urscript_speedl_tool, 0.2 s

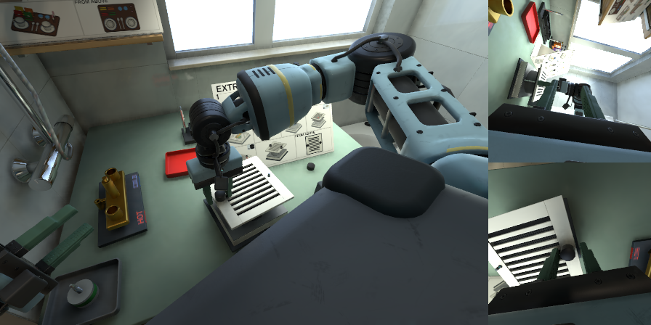R -62 433 342, 0 100 -1, -88 0 -47, 40. L -281 327 200, 47 -1 89, -1 -100 0, 45. Base. Head -39 43. Camera 557, 0 69 73, 100 0 0

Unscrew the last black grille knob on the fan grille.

speedl(in_tool([0.001, 0.000, 0.001, -0.02, 0.00, 1.98]), a=5) # right
rq_move(163) # right
speedl(in_tool([0.000, 0.000, 0.000, 0.00, 0.00, 0.00]), a=5) # left
rq_move(151) # left
set_base([0.000, 0.000, 0.00])
set_head([0.00, 0.00])
